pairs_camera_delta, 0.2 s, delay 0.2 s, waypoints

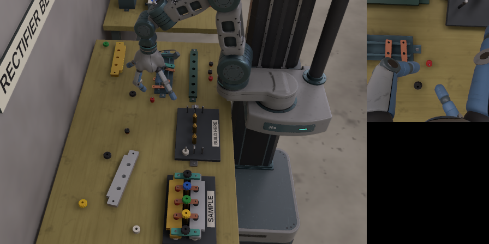R -123 -144 1506, -1 67 74, -71 52 -48, 49, tips 0 -34 158, 124 0 138, 0 34 157, -124 0 138. Base. Camera 1122, 1 -67 -75

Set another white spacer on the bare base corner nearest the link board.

position x=-39 y=-33 z=+76 rotation rx=-0.1 ry=+13.8 rz=+15.8 grip=+1 thumb thumb_x=+0 thumb_y=+0 thumb_z=+0 index index_x=+0 index_y=+0 index_z=+0 middle middle_x=+0 middle_y=+1 middle_z=+0 ring ring_x=+0 ring_y=+0 ring_z=+0 | base forward=+0 left=+0 turn_left=+0.0
